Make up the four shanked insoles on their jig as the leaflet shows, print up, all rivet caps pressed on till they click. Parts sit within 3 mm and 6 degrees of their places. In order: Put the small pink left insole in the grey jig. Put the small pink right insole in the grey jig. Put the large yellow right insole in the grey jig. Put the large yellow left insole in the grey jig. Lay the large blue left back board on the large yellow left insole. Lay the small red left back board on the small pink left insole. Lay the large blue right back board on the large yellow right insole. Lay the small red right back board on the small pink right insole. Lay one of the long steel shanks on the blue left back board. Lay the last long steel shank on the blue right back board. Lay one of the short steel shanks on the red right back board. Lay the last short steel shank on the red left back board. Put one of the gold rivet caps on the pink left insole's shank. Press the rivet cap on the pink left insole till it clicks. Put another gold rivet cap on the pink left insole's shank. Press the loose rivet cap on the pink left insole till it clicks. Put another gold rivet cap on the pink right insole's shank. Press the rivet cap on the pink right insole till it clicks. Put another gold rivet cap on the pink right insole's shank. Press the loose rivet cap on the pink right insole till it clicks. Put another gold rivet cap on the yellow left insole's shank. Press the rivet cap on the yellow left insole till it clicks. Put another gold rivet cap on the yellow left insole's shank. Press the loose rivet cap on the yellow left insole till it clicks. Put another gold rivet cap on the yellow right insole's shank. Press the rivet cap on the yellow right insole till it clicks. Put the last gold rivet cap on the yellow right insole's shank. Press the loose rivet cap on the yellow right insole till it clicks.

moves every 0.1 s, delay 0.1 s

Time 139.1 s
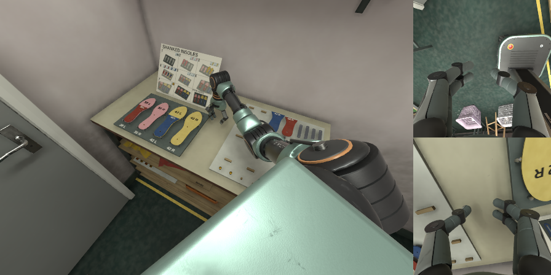C552 R513654401501600501426500567038t500472645i512527647m488527647e545607329 L416685221491599491586512549030t500524645i512477647m488477647e462619158 E464552

hold
hold
hold
hold
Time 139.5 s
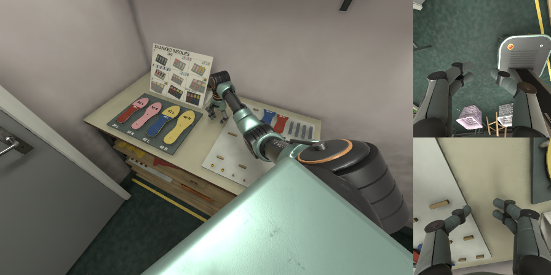C552 R513654401501600501426500567038t500472645i512527647m488527647e544607329 L416686220491599490586512549030t500524645i512477647m488477647e462619158 E464552

hold
hold
hold
hold
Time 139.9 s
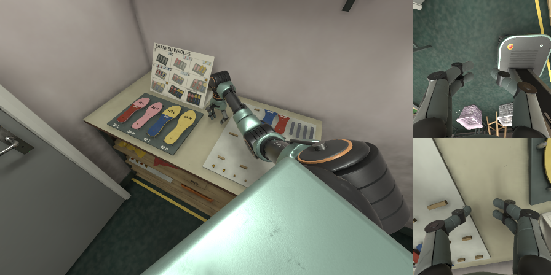C552 R513654401501600501426501567038t500472645i512527647m488527647e544607329 L416686220491599490586512549030t500524645i512477647m488477647e462619158 E464552

hold
hold
hold
R509498500t500495500i500505500m500505500
